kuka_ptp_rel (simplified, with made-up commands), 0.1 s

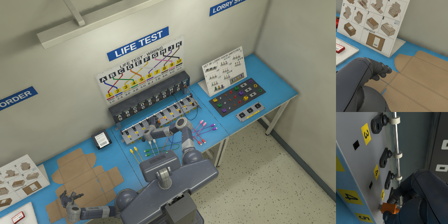R joints 21 77 -120 67 24 -78 63, 627 -269 65, 6 -75 -66, 99 0 10, 3, tips 14 34 123, 16 60 125, 6 45 63, -10 43 56, -22 42 51. L joints 49 24 19 103 35 -94 8, 408 501 180, 49 -42 -77, -65 -76 0, 96, tips 15 12 123, 21 -106 124, 4 -106 125, -13 -107 122, -28 -104 102. Torso joints 599. Base. Camera -353 154 1855, 48 -25 -84, -53 -85 -5

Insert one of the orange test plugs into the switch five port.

R: PTP_REL {A1 0.22, A2 -0.75, A3 -0.68, A4 0.32, A5 -1.88, A6 -0.29, A7 2.13}
R: GRIP(0.0)
L: PTP_REL {A1 -0.04, A2 0.02, A3 -0.03, A4 0.03, A5 -0.04, A6 -0.01, A7 0.06}
